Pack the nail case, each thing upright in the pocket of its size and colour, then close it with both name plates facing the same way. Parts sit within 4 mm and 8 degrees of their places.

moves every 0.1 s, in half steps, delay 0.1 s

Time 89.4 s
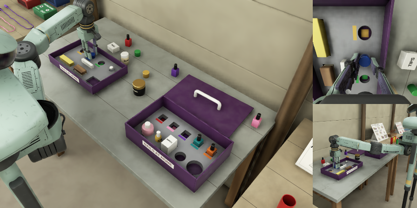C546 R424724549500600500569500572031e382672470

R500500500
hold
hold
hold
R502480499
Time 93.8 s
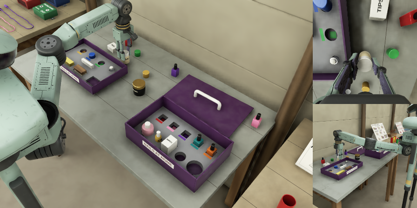C546 R466718541500600501570500572036e406669475

R530436430
R532448420
R538466409
R542480401
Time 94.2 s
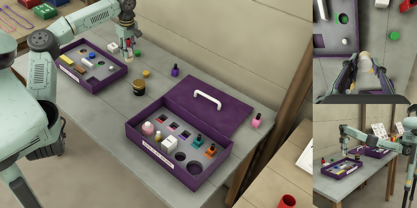C546 R472706527500600501570499572036e402662473

R543488397
R544490394
R545490393
R547488392
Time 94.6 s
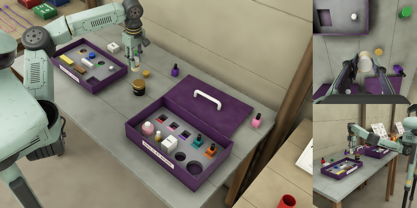C546 R482703502500600501570499572036e399657470

R545488396
R545490393
R545490396
R545488396
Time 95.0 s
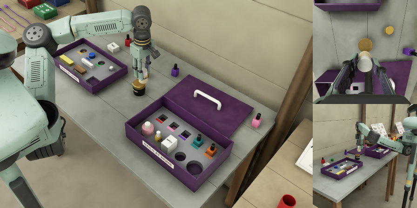C546 R490701483500600501570499572036e401654470

R545490393e539492503
R545492396e548508509
R543494397
R543498397
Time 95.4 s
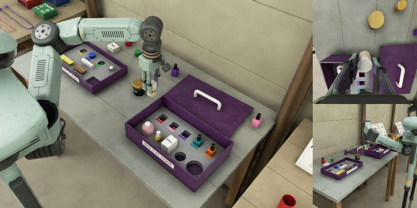C546 R501699458500600501570500572036e413652470

R543500397e564500501
R545504396e575516504
R545508393
R545508396
